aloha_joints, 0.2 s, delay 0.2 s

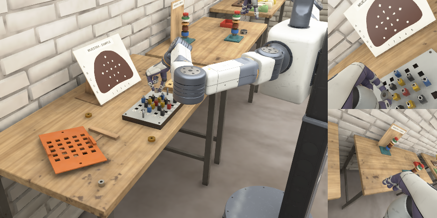R joints 118 75 -74 128 -94 113 -105, 398 -340 328, 0 0 -100, 88 -48 0, 96, tips 15 -12 123, 21 106 124, 4 106 125, -13 107 122, -28 104 102. L joints 94 75 -93 128 56 -79 74, 489 322 122, 0 1 -100, -95 -30 0, 6, tips 15 -32 124, 15 -61 125, 7 -44 63, -10 -41 57, -22 -41 52. Torso joints 657. Base. Camera -302 1290 726, 53 -69 -49, -79 -61 0
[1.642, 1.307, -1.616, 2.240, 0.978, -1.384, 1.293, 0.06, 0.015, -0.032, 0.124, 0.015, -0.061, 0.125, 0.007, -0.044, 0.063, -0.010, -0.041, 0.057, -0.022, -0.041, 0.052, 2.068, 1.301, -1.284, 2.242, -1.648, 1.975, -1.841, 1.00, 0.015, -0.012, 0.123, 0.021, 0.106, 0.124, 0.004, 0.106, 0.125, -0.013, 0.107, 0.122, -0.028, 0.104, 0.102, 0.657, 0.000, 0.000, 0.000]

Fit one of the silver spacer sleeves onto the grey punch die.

[1.644, 1.027, -1.633, 2.164, 0.983, -1.340, 1.291, 0.00, 0.015, -0.041, 0.121, 0.017, -0.052, 0.122, 0.007, -0.045, 0.063, -0.011, -0.042, 0.057, -0.022, -0.042, 0.051, 2.074, 1.297, -1.280, 2.236, -1.643, 1.980, -1.842, 1.00, 0.015, -0.012, 0.123, 0.021, 0.106, 0.124, 0.004, 0.106, 0.125, -0.013, 0.107, 0.122, -0.028, 0.104, 0.102, 0.654, 0.000, 0.000, 0.000]
